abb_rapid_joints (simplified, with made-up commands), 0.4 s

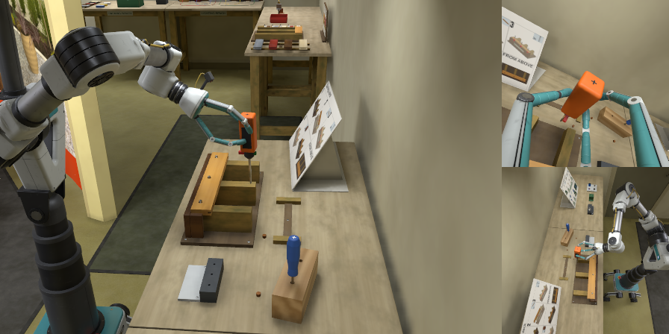R joints 133 20 -110 112 -117 80 13, 628 -16 300, 85 -11 -51, -13 -99 0, 39, tips 0 -36 199, 16 13 197, -18 12 197. Torso joints 331. Base. Camera 699 -1232 815, -5 89 -45, 100 4 -2
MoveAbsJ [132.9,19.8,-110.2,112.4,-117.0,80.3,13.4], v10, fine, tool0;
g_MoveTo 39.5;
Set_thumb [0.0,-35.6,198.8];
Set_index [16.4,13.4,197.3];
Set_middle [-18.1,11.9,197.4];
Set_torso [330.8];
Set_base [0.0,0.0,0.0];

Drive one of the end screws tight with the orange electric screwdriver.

MoveAbsJ [133.5,6.8,-104.1,109.0,-112.5,85.0,18.2], v300, fine, tool0;
g_MoveTo 24.4;
Set_thumb [0.0,5.1,186.7];
Set_index [2.7,-18.0,186.3];
Set_middle [-3.8,-16.9,187.3];
